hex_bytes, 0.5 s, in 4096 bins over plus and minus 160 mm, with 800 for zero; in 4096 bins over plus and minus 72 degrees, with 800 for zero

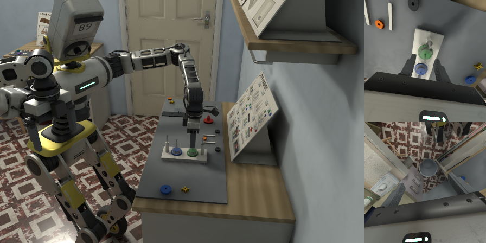R -343 459 710, 0 100 0, 49 0 87, 110. L 59 692 1045, 0 100 0, -9 0 -100, 46. Base. Camera 1539, 1 50 87, 100 -2 0

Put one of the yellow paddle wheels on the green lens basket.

8008008008008008000007CEAD86567FB8037AC95D800800800
